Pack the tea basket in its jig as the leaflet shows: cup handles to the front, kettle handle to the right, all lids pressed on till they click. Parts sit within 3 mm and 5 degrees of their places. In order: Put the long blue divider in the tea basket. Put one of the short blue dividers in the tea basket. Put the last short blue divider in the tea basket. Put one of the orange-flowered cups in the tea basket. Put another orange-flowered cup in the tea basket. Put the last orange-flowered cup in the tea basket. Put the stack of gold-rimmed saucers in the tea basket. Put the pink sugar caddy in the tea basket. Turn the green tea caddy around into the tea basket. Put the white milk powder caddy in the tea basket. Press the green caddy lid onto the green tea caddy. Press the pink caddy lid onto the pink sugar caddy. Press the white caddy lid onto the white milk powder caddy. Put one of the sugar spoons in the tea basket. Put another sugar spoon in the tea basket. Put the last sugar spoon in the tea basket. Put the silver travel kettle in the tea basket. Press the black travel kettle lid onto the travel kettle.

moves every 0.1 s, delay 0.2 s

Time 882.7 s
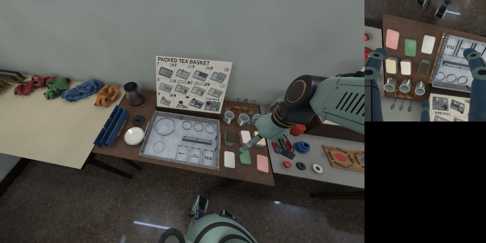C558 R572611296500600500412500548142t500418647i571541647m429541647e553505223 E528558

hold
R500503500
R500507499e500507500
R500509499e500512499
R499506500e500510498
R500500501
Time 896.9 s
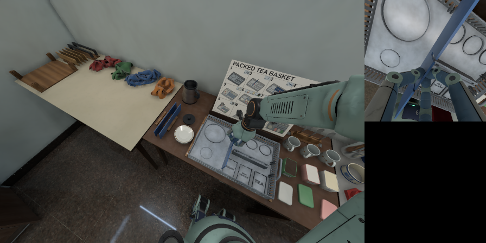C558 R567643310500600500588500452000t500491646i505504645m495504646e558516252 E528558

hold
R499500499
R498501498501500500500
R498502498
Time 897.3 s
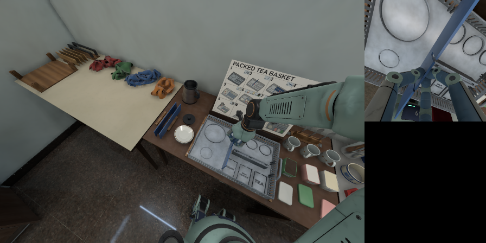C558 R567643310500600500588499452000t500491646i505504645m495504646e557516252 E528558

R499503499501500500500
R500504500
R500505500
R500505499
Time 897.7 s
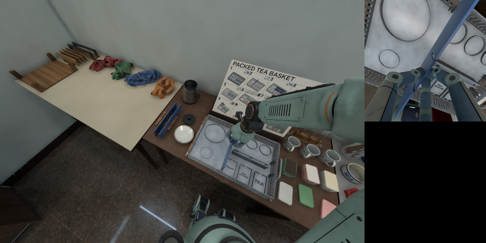C558 R566645309501600501588500452000t500491646i505504645m495504646e557516252 E528558

R500505499
R500505500
R500506501
R500506500
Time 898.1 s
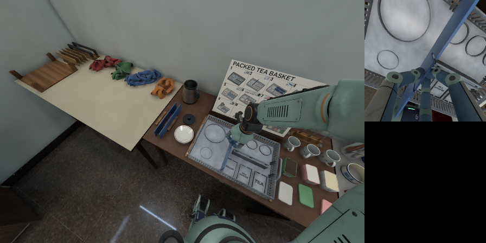C558 R566647309501600501588500452000t500491646i505504645m495504646e558517253 E528558

R500505500
R500505500
R500506500
R500506500
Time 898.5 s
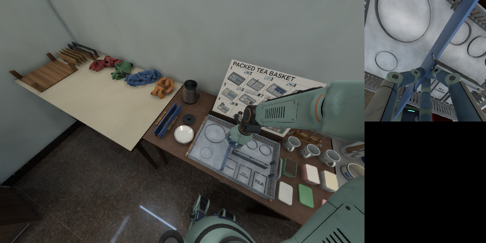C558 R566650309501600501588500452000t500491646i505504645m495504646e558518255 E528558

R500505500
R500505500
R500506500
R500506500
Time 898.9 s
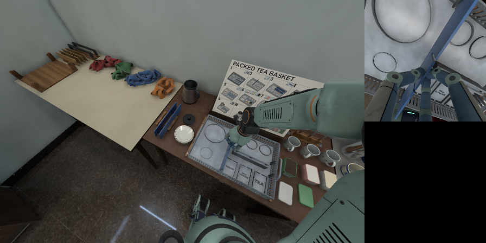C558 R566652309501600501588500452000t500491646i505504645m495504646e558519257 E528558

R500505500
R500505500
R500505500
R500505500
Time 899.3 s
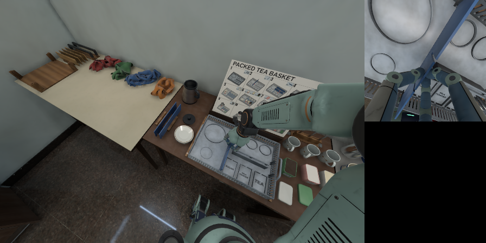C558 R566655309501600501588500452000t500491646i505504645m495504646e559521259 E528558

R500505500
R500506500
R500506500
R500506500
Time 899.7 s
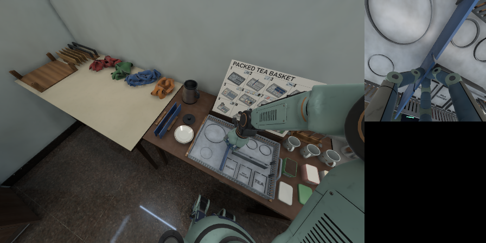C558 R566657309501600501588500452000t500491646i505504645m495504646e559522261 E528558

R500505500
R500503500
hold
hold
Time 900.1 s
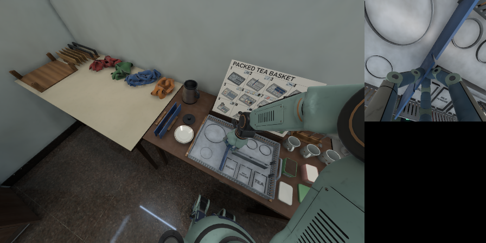C558 R566659309501600501588500452000t500491646i505504645m495504646e559523262 E528558

Rt500518490i479487484m521487484
R500501500t500502499i498499499m502499499
R500500500t500498500i501501500m499501500
Rt500496500i503502500m497502500
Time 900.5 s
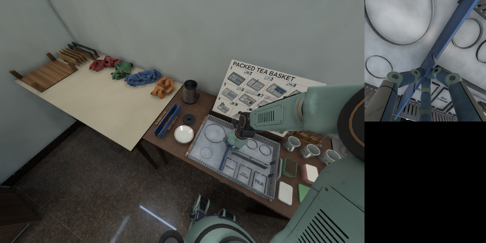C558 R566659309501600501588500452000t500490646i506505646m495505646e559523262 E528558

Rt500493500i507503500m492504500
Rt500492500i507503500m492503500
Rt500496500i506502501
Ri504501501m496501500
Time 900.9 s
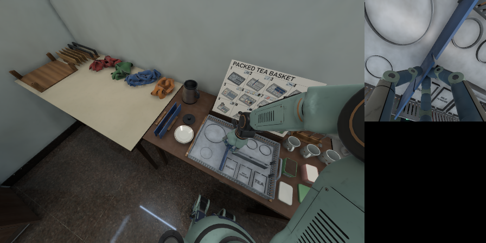C558 R566659309501600501588500452014t500483646i511508646m489508646e559523262 E528558

R500498500t500500501i503501500m497501500
R500489500i502501500
R498480501500498500500t500499500
R488474506500487500500
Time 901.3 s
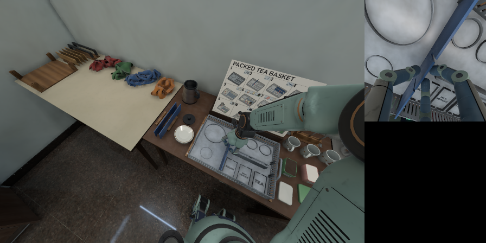C558 R566657309501600501588500452021t500481647i515509646m484510646e559522260 E528558

R477473512499475500500
R466482518499464499500
R460494522500457499500
R457499523500454500500
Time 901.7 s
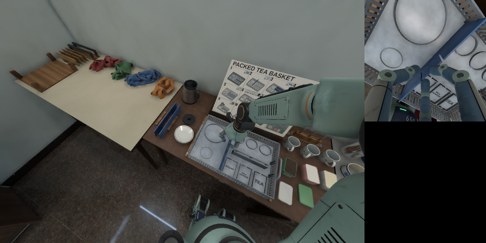C558 R557647314501600501599499484022t500481647i516509646m484510646e554518256 E528558

R457500523499454500500
R456500523499454500500
R457500523500455501500
R457500523500454501500
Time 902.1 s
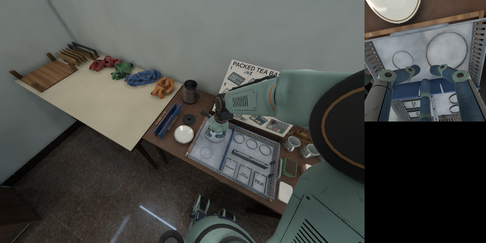C558 R538647324501600501585499552022t500481647i516509646m484510646e546522263 E528558

R458500522500454500500
R457500523500453500500
R457500523500454500500
R456500523500454500500
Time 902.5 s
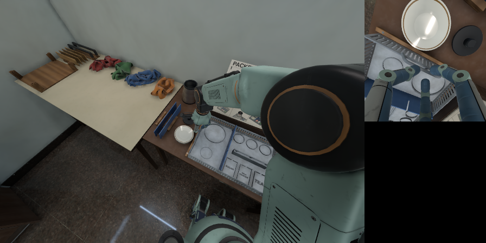C558 R519646335501600501531499595022t500481647i516509646m484510646e538529270 E528558

R457500522500454500500
R458500522500454501500
R458500522500454501500
R460500521500457500500
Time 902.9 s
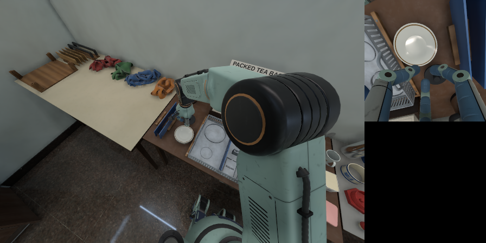C558 R500646345500600500462500592022t500481647i516509646m484510646e528537276 E528558

R463500520500461500500
R471500515500468500500
R481500510500479500500
R491500505501490501500
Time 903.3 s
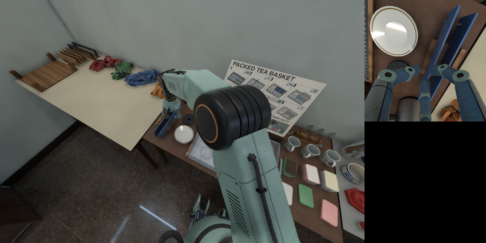C558 R485646353500600499417501556022t500481647i516509646m484510646e519548282 E528558

R498501502501497501500
R500500500
R500500500
R500501500
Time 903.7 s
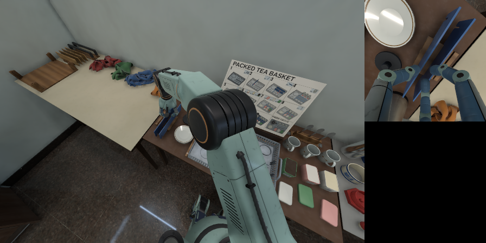C558 R482647355500600500412500548022t500481647i516509646m484510646e517550283 E528558

R501507501
R501514501
R501519501
R501522501
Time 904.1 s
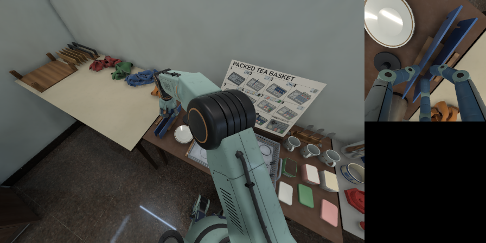C558 R482650355500600500412500548022t500481647i516509646m484510646e517551283 E528558

R500520500
R500514500
R500507500
R500502500
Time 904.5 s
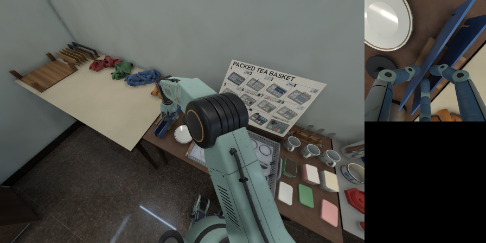C558 R483658355500600500412500548022t500481647i516509646m484510646e516555285 E528558

hold
hold
Rt500505500i497498500m504498500
hold
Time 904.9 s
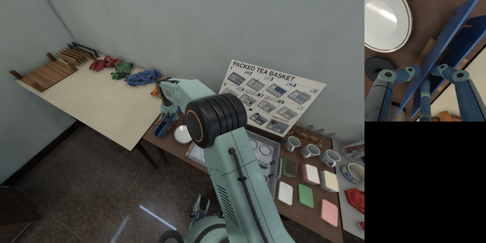C558 R483658355500600500412500548022t500481647i516509646m484510646e516556285 E528558

Rt500505500i496498500m504497500
Rt500505500i496498500m504497500
Rt500505500i496498500m504497500
Rt500505500i496497500m504498500
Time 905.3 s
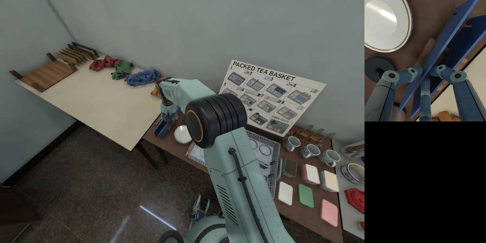C558 R483658355500600500412500548012t500487647i512507646m488507647e516555285 E528558

Rt500500499i496497500m505497500
Rt500499500i500499500m505497500
Rm505496499
Rt500507497i492495496m508495495
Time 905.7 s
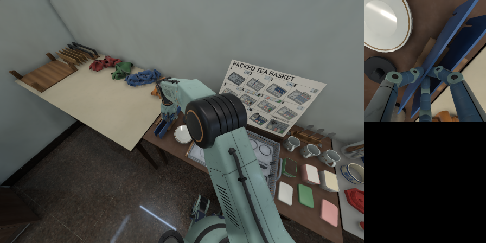C558 R483658355500600500412500548006t500487647i509506647m492505648e516555285 E528558

Rt500520489i477487484m521487483
Rt500529480i467481470m531481468
R500494500t500531478i466480466m533480465
R500484500
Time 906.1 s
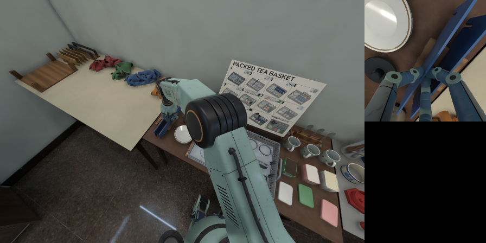C558 R483658355500600500412500548000t500490646i506504645m495504645e516555285 E528558

R506472497500502500500
R515462493500506500500
R526461489500510500500
R536469484499514500500
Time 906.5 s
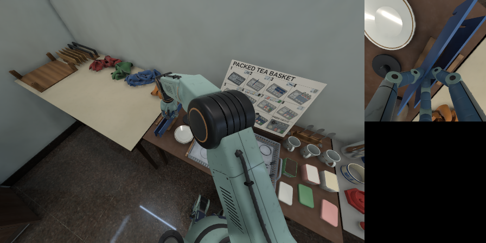C558 R486647354500600501415499552000t500490646i506504645m496504645e519548282 E528558

R544477481499517499500
R548483480499519499500
R549489479500520500500
R549492479500520500500
